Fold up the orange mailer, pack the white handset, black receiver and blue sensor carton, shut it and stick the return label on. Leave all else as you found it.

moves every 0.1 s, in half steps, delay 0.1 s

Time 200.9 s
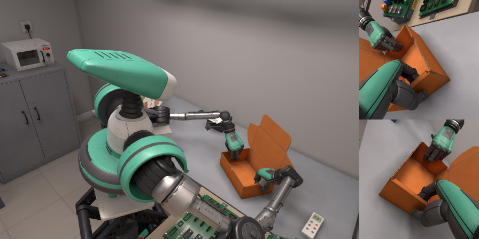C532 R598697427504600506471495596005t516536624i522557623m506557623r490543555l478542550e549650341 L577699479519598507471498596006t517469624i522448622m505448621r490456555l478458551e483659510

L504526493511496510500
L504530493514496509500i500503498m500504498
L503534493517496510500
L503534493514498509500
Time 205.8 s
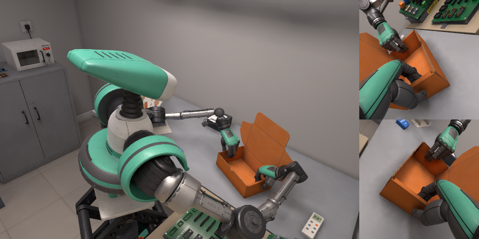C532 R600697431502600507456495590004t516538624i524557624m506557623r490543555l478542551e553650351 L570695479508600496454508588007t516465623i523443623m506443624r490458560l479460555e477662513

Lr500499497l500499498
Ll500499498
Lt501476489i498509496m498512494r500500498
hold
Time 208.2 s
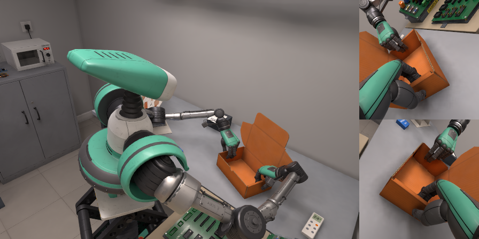C532 R600697430502600507456495590004t516537624i523556624m506556623r490543555l478542551e553650351 L570696479509600495453508588005t516464623i522444623m505444624r490457557l479459551e477663512

L501526496
L501530496t503474489m500510495r500500499
L501536496
L501540496
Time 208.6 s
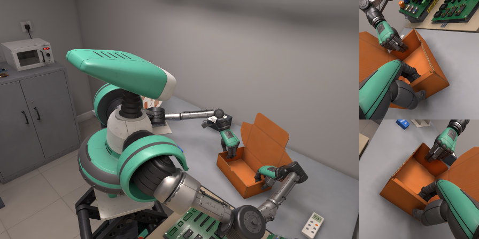C532 R600697430502600506456495590004t516537624i523556624m506556623r490543555l478542551e553650351 L570697479510599495454509588005t516464623i522445623m506445623r490456556l479458551e477663512

L501544496
L501548496
L501550496
hold
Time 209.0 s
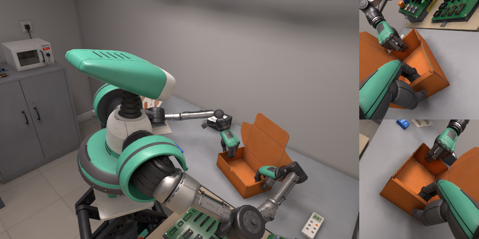C532 R600697430502600506456495590004t516537624i523556624m506556623r490543555l478542551e553650351 L571697479511599496454508588004t516465623i522447622m506446623r490456555l478458551e477663512

R507504503t503526488i497487494 L505504503500500502500
hold
R504504501 L506504501
hold
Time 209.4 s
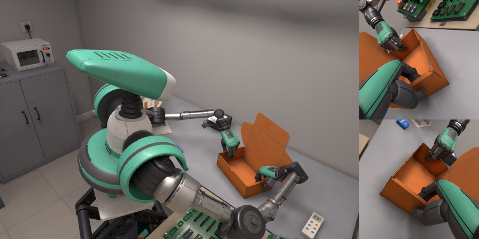C532 R600697430502600507456495590004t516537624i522556624m506556623r490543555l478542551e553650351 L571697479511599498454507589004t516464623i522445623m506445623r490457555l478458551e477663512

hold
L502504500t502480492i500506498m499508496
Lt501482493i500504498m499507496
L502502501t501485494i500503499m500506497
L502504501t501486495
L502508501t501487495i500502499m500505497
L502512500t501488496m499505498
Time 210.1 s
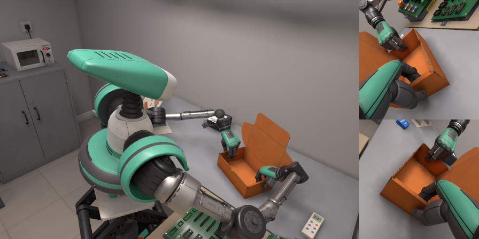C532 R600697430502600506456495590004t516537624i522556624m506556623r490543555l478542551e553650351 L571697479510599497454508589005t516464623i523445623m506444623r490456556l478458551e477663512

L502518500
L502524500t501489496m500504498
L500530500i499501500
L500534502t500488496i500500501m500503499
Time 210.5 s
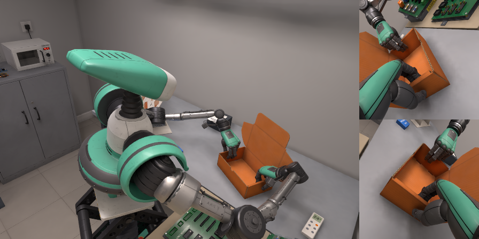C532 R600697430502600506456495590004t516537624i522556624m506556623r490543555l478542551e553650351 L572697479512599497454508589005t516465623i523445623m506445623r490456555l478458551e477663512

L500538502
L500542502
L500542502497498505500
L499544502
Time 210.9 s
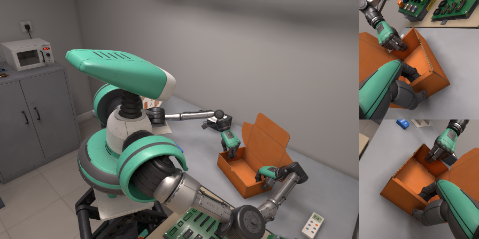C532 R600697430502600507456495590004t516537624i522556624m506556623r490543555l478542551e553650351 L572697479513599497455508589006t516466623i523445624m506445623r490456555l478458551e477663512

hold
hold
hold
hold
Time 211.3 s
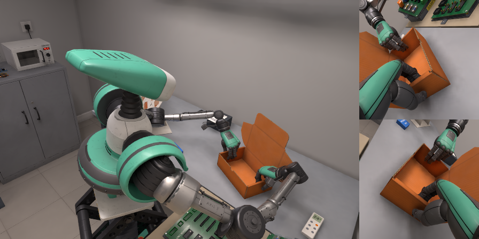C532 R600697430502600507456495590004t516537624i522556624m506556623r490543555l478542551e553650351 L572698479514599497454509589007t516467623i523445624m506446623r490456554l478458551e477664512

hold
L499540502
Lt501479493i499503498m500505497r500501502
Rt502526488m500490495 L499542502t502475490i499505497m500507496
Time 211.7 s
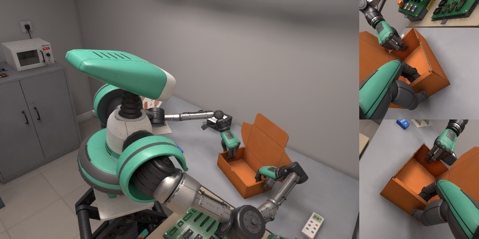C532 R600697430502600507456495590004t516537624i522556624m506556623r490543555l478542551e553650351 L572698479514599498454509589007t516467623i523445624m506446623r490456554l478458551e477664512

L499544502i499505497
L499546502t502475490r499500501
L499548502
hold
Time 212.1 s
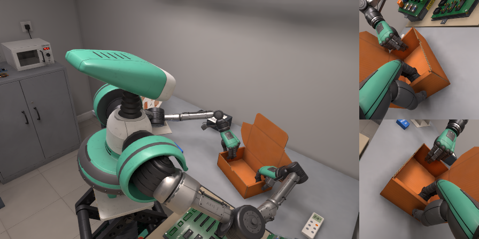C532 R600697430502600507456495590004t515537624i522556624m507556623r490543555l478542551e553650351 L572698479515599498455509589005t516466623i522447622m507446623r490456555l478458551e477664512

R505504503 L505504503500500500500
hold
L506504501
Li499506498m499509496l500500499
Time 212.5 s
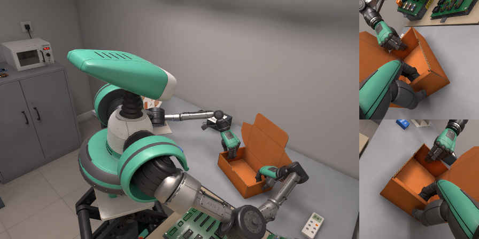C532 R601697430502600506456495590004t516537624i522556623m507556623r490543555l478542551e553650351 L573698480515599499455508589005t516465623i523445623m507445623r489456555l478458551e476664512

hold
L500508498t501479492i499505498m499508496
R500504500500500500500 L497514497t501481493i499504498m498507496
L497522497t501482494
L497528497t501483494i500503499m499506497
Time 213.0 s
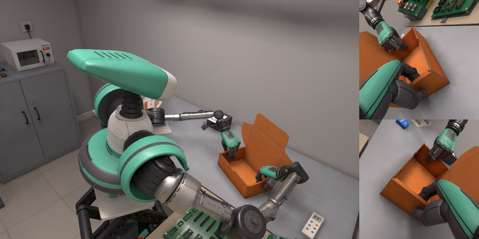C532 R601697430502600506456495590004t516537624i522556623m507556623r490543555l478542551e553650351 L573698480516599498455508589005t516465623i522446623m507445623r489456556l478458551e476664512

L497534497i500502500m500505498
L497542497
R500504502 L497548497t501483494
L496554499
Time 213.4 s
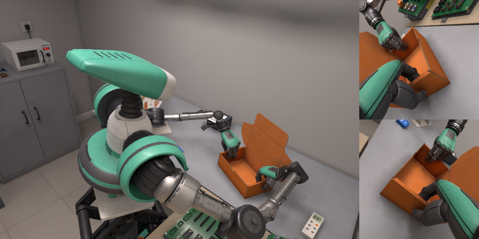C532 R601697430503600506456495590004t516537624i522556623m507556623r490543556l478542551e553650351 L573698480517599498455509589005t516466623i523446623m506445623r489456555l478458550e476664512

L496558499497500507500
R504504501 L504502501500500502500
Li500501499
L509506502498500499500
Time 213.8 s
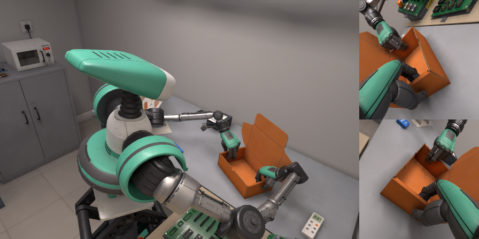C532 R600697430502600507456495590004t516537624i522556623m507556623r490543555l478542551e553650351 L573698479517599500455508589005t516466623i523446623m506445623r489456555l478458550e476664512

Lt501484495
hold
R500502502t501517493i499492497m499494497 Lt501490497m500504498
R502502501t500504499i500498500m500498500 L502502500t500498499i500501500m500501500
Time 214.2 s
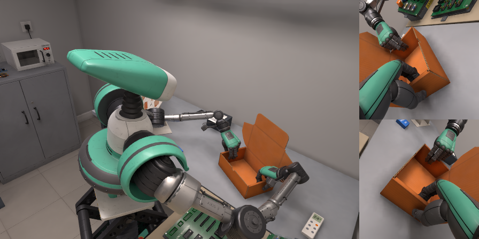C532 R601697429502600506456495590004t516537624i522556623m507556623r490543556l478542551e553650351 L574698480518598499456509589005t516465623i523445623m506445624r489456556l478458550e476664512

R505502503t500499500i500501500m500501500 L504502501t500501500i500499500m500499500
Rt500499500i500501500m500502500 Lt500501500i500498500m500498500
Rt500499500i500502500m500502500 Lt500502500i500497500m500498500
Rt500498500i500503500m500503500 L500502500t500502500i500497500m500497500
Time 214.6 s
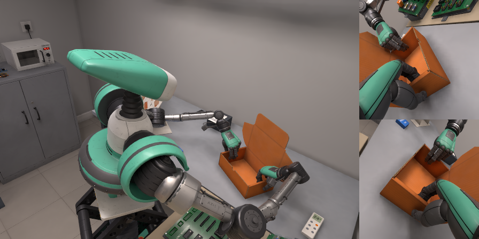C532 R601697430502600506456495590007t516535624i522558624m507557623r490543556l478542551e553650352 L574698480518598499456509589009t516467624i523444623m506443624r489456556l478458550e476664511

R500500500t500497500i500504500m500503500 L500498500t500503499i500497500m500497500
R500494500t499488500i500511501m500510501r500498503l500500502 L500492500t500509500i500489501m500488500r500501502l500500503
R500480500t499495500i501506501m500505501r500497504l501498505 L501474496499500506500t500504501i501493502m500493501r501504504l500501503
R500456500t499492500i501510501m500509502r500498506l500499503 L506436490502504524500t499508501i501489502m500489501r500501504l501502506
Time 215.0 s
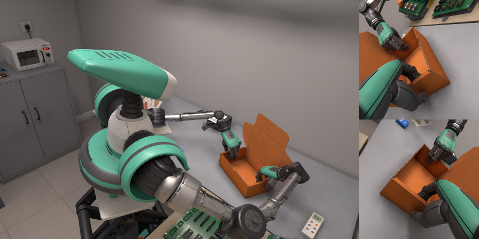C532 R602697430502600506456495590016t516531624i522563624m507562623r490542556l478542552e553650351 L574698480518598499455509589017t516471623i523439623m506439624r489457556l478459551e477664512

R500436500t500493500i501510501m500509501l501498505 L510412481498508533500t499506501i500492501m500492501r500501507l501501503
R500428498i501508501r500500502l500499504 L511426475479506515500r500500505l502502503
R502434491500506500500t500498500i500501500m499502500r500500502 L505462468459502491500i500496500r500501505l501501503
R506456474500526500500t500495500i500503500m499504500r500500502 L502484467448498479500t500502500
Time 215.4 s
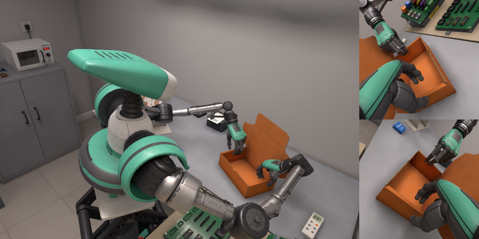C532 R602686430502600507456495590037t515521625i523575626m507573625r490540562l479540557e554646351 L575684476504600493457508590037t515479624i523427625m506427625r490459563l478460556e486656509

R512476454498546500500t500490500i500508500m500509500l501500501 L502486465447496475500
R517490441499558502500t500485500i500515500m500515500r500500502 L495492460449494475500r500500501l500500501
R516490439500558502500t500487500m500513500r500500502e471484420 L478494458458492477500l500500501
R517490441500558502500r500500502e470478425 L439498461477486483500
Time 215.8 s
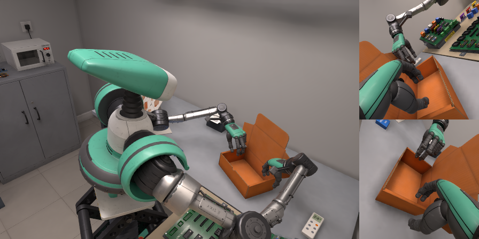C532 R604680422504600505481496598054t515512625i524582626m506582625r490540564l479539559e551644340 L576681468519590460460544580040t515481624i524426625m506426625r490460565l479461558e480666506

R515490441500556502500 L405498465493480489500
R515488441500558502500 L383498464503476493500
R515488441500558502500 L382492470503476495500
R517490443499558502500 L392480488505478497500
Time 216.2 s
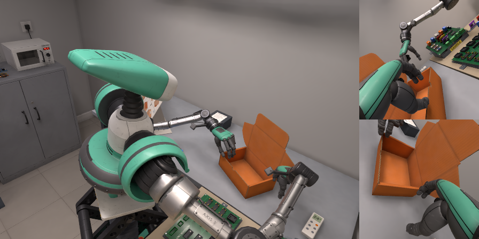C532 R607678411504600503520496598070t515505625i523589625m506589625r490540566l479539559e545640326 L561680460533584456455555570040t515481624i524426625m506426625r490460566l478461559e459677507

R518492444499556502500 L408462518506478501500
R521492448499556502500 L429444549507478503500
R524494451500558502500 L445434570505478505500
R527498459500558502500 L455428580506480507500
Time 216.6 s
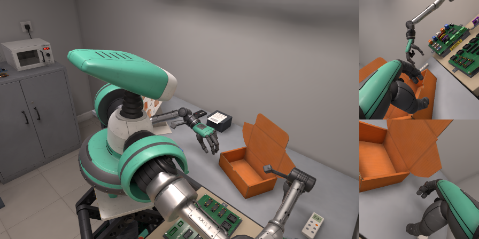C532 R611676399504600501557497582070t515504625i523589625m506589625r490540566l479539559e540635317 L542673463540585465445553565040t515481624i524426625m506426625r490460566l478461559e436676512

R529502465499558502500 L456426582508480508500
R529504473499558502500 L456426582508478508500
R530506481500558500500 L456426582508478506500
R532508486500558500500 L456426582508478506500
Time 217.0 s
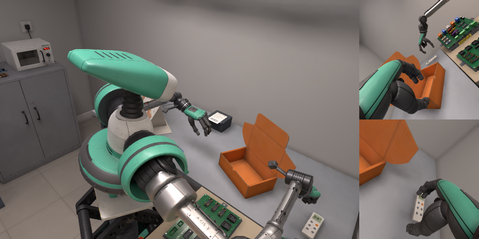C532 R616676392503600499584498554070t515504625i523589625m506589625r490540566l479539559e539633316 L533659479541588475433547558040t515481624i524426625m506426625r490460566l478461559e427666521

R533510490500558502500 L454424583508478506500
R534512494500558502500 L454424585508478506500
R536514498500558502500 L456426584508478506500
R537516502500556502500e531522552 L456426584508478506500
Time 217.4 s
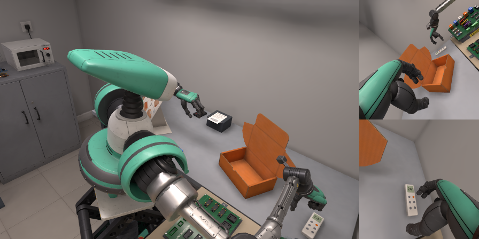C532 R623678389502600499599498516070t515504625i523589625m506589625r490540566l479539559e542638321 L524644495540590486424542550040t515481624i524426625m506426625r490460566l478461559e421659524

R540516503500556502500e532518558 L458426582506478507500
R540516503500558500500 L460432573506480507500
R536518504500558500500 L465444562505484505500
R533518502500558502500 L474458547505488503500
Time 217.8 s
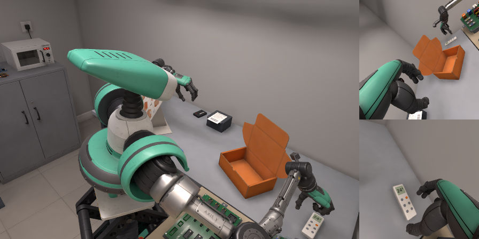C532 R631681389501600499597499477070t515504625i523589625m506589625r490540566l479539559e549642332 L516630510538592496416536539040t515481624i524426625m506426625r490460566l478461559e419653528

R531516503500558502500 L483470533503492503500
R527516502500558502500
R525522502500552500500 L497494507
R529534501500534500500
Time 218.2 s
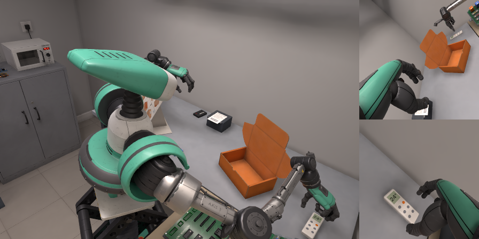C532 R637684390500600500581500441070t515504625i523589625m506589625r490540566l479539559e554644347 L512624517536593500413534535040t515481624i524426625m506426625r490460566l478461559e419649530

R529546501500518500500
R519548502 L500500498
R506542501
R500524500
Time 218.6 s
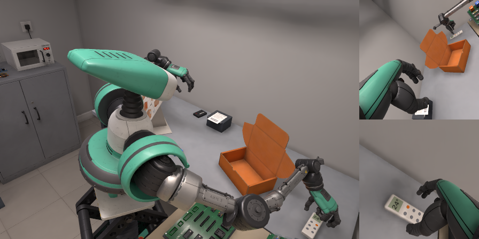C532 R643692390499600500569501428070t515504625i523589625m506589625r490540566l479539559e556645358 L512624518536593500413534535040t515481624i524426625m506426625r490460566l478461559e419649530

hold
hold
hold
hold
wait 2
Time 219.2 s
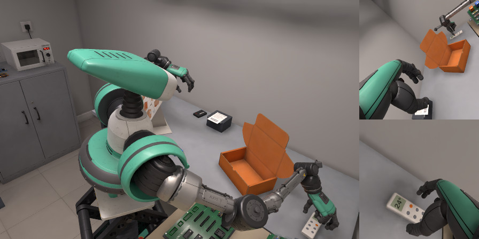C532 R643695390500600500569500428070t515504625i523589625m506589625r490540566l479539559e556646358 L512624518536593500413534535040t515481624i524426625m506426625r490460566l478461559e419649530

R497496497 L498496499
hold
hold
hold
L498500500
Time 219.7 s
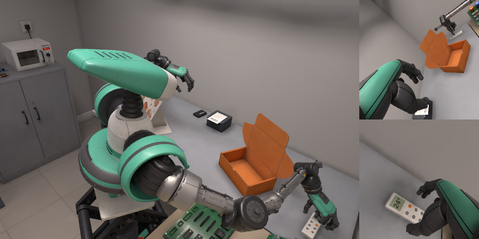C532 R642695390500600500569500428070t515504625i523589625m506589625r490540566l479539559e555646357 L512623517536593500413534535040t515481624i524426625m506426625r490460566l478461559e419649530

hold
R500506500t500504500i500496500m500495500
R500524502
R500540502500498500500t500504500i500496500
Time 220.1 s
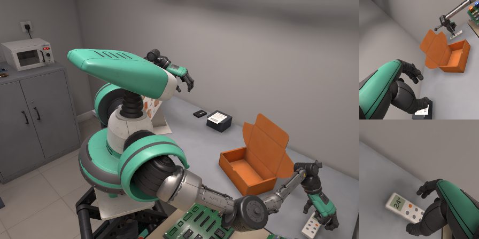C532 R642695390500600500569500428066t515506625i523588625m506587625r490540566l479539559e555646357 L511623517536593500413534535040t515481624i524426625m506426625r490460566l478461559e419649530

R500544500t500504500
R500536500t499500500
R500526500t500501500i500499500m500499500
R500518500m501500500
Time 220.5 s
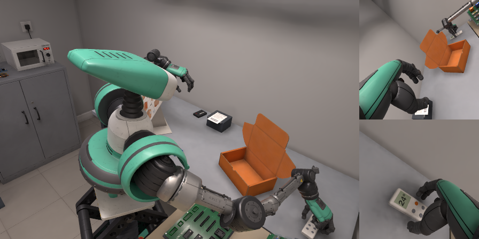C532 R642703390500600500570500429060t515509625i523585625m506584625r490540566l479539559e555649359 L512623517536593500413534535040t515481624i524426625m506426625r490460566l478461559e419649530

Rm501500500
Rm500501500
Rt500501500i500499500m500498500
Rt500504500i500495500m499495500
hold
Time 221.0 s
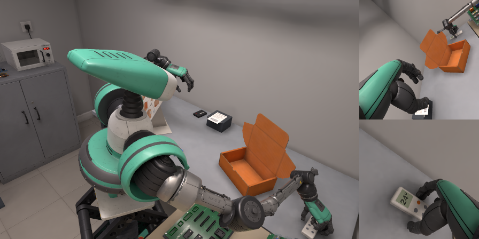C532 R642705390500600500570500429059t515510625i523584625m507584625r490540566l479539559e554650359 L511623517536593500413534535040t515481624i524426625m506426625r490460566l478461559e419649530

Rt500504500i500495500m500495500
Rt500504500i500495500m500495500
Rt500504500i500495500m500495500
Rt500504500i500495500m500495500
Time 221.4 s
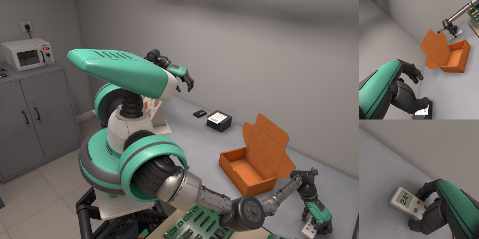C532 R642705390500600500570500429047t515515625i523577626m506577625r490540566l479539559e554650359 L511623517536593500413534535040t515481624i524426625m506426625r490460566l478461559e419649530

Rt500504500i500495500m500495500
Rt500504500i500495500m500495500
Rt500500499i500499500m500499500
Rt500505499i500498499m500499499
Rt500510498i500497499m500497499r500500497l500500498
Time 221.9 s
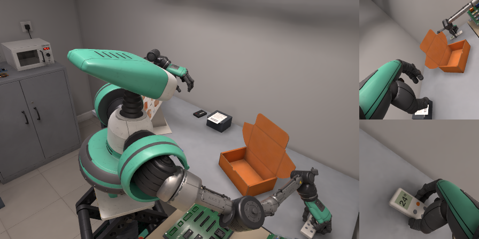C532 R643705390500600500570500429041t515516625i523573626m506573626r490540566l479539559e554650359 L511623517536593500413534535040t515481624i524426625m506426625r490460566l478461559e419649530

Rt501513498i500495499m500495498
Rr500500497l501500497
Ri499494499m500494499r500500497
Rr500500497l501501498
